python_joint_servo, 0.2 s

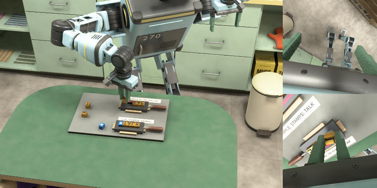R joints 148 52 -112 100 -74 87 -84, 520 -303 73, -1 1 -100, -78 -62 0, 21. L joints 158 46 -87 113 127 -106 73, 384 199 247, 0 0 -100, 0 -100 0, 110. Torso joints 346. Camera 1794 -603 1181, -74 22 -64, 29 96 -2
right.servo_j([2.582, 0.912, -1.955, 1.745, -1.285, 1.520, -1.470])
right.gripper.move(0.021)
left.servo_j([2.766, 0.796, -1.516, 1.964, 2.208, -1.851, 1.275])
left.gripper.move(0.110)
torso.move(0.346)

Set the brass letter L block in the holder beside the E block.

right.servo_j([2.579, 0.885, -1.948, 1.754, -1.265, 1.511, -1.262])
right.gripper.move(0.000)
left.servo_j([2.765, 0.796, -1.516, 1.964, 2.208, -1.850, 1.275])
